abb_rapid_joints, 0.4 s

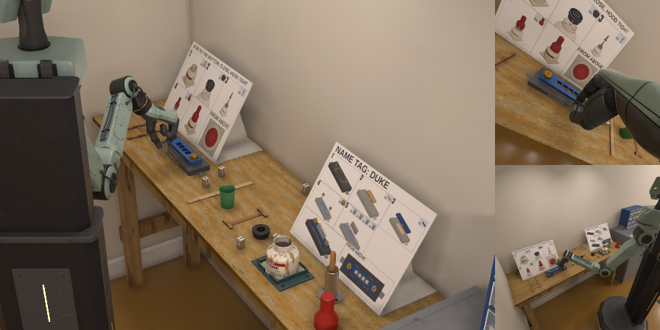R joints 9 28 92 -29 -95 44, 689 -183 98, 0 0 -100, 47 -88 0, 3, tips 19 41 148, 22 72 150, 8 54 76, -13 51 68. Torso joints 595. Base. Camera -1559 -460 1366, 86 0 -52, 0 -100 0
MoveAbsJ [8.8,28.4,91.6,-29.1,-95.0,44.1], vmax, fine, tool0;
g_MoveTo 3.4;
Set_thumb [19.3,40.7,148.0];
Set_index [21.7,72.3,149.7];
Set_middle [8.3,54.1,76.0];
Set_ring [-13.5,50.6,67.6];
Set_torso [595.2];
Set_base [0.0,0.0,0.0];

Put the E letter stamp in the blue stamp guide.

MoveAbsJ [15.1,34.6,83.3,-25.1,-89.8,38.2], vmax, fine, tool0;
g_MoveTo 0.0;
Set_thumb [21.3,54.3,143.5];
Set_index [23.1,59.9,145.0];
Set_middle [8.3,54.4,76.1];
Set_ring [-13.4,50.7,67.4];
